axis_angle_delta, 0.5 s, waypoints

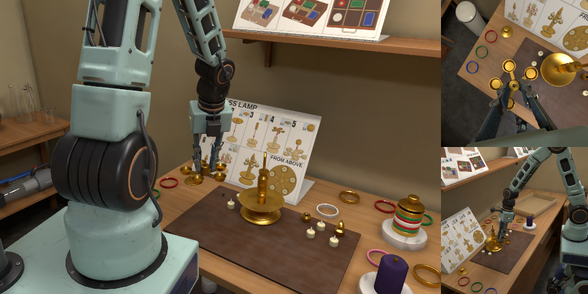R 460 34 205, 22 17 -96, 56 -83 -1, 27. Base. Camera -314 -284 624, 86 31 -41, 35 -94 2

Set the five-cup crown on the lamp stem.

position: 6.7 -9.2 7.2; rotation: -0.03 0.02 -1.00 32.6; gripper: 1.6
base: 0.0 0.0 0.0
